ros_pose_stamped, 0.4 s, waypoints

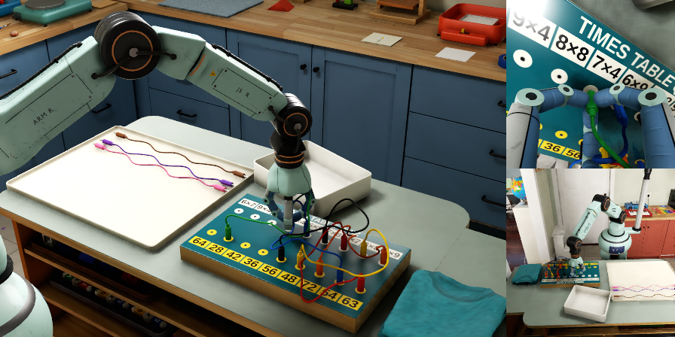R 476 -349 857, 1 1 -100, 0 -100 -1, 7, tips 0 -11 132, 11 6 132, -11 6 132. Base. Camera -552 -984 1669, 71 50 -49, 57 -82 -2
pose: {position: {x: 0.4756, y: -0.3487, z: 0.8567}, orientation: {x: -1.000, y: 0.000, z: -0.006, w: 0.003}}
gripper: {position: 0.0073}
thumb: {thumb_x: 0.0000, thumb_y: -0.0105, thumb_z: 0.1324}
index: {index_x: 0.0107, index_y: 0.0063, index_z: 0.1323}
middle: {middle_x: -0.0105, middle_y: 0.0058, middle_z: 0.1325}
base: {forward: 0.0000, left: 0.0000, turn_left: 0.000}

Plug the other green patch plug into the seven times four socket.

pose: {position: {x: 0.4756, y: -0.3489, z: 0.8447}, orientation: {x: -1.000, y: 0.000, z: -0.006, w: 0.003}}
gripper: {position: 0.0130}
thumb: {thumb_x: 0.0000, thumb_y: 0.0094, thumb_z: 0.1155}
index: {index_x: -0.0143, index_y: -0.0088, index_z: 0.1063}
middle: {middle_x: 0.0156, middle_y: -0.0093, middle_z: 0.1056}
base: {forward: 0.0000, left: -0.0002, turn_left: 0.000}
